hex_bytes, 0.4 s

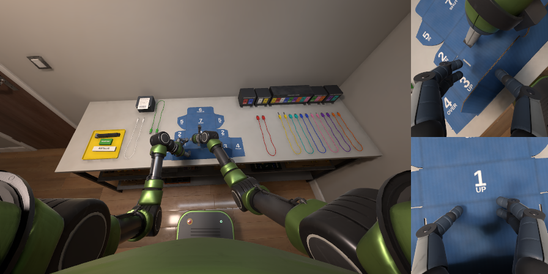R -36 874 531, 5 87 49, 100 -7 1, 60, tips 0 -39 145, 12 38 146, -12 38 146. L -127 823 441, 24 81 54, 61 30 -73, 58, tips 0 37 146, 12 -38 147, -12 -38 147. Base. Head 0 58. Camera 1696, 0 85 53, 100 0 0

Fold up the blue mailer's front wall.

8288227A48008008007F880080080080080080080080080075498E5C77DD7D14E08DC80081C7F7800800800800800800800800800800800
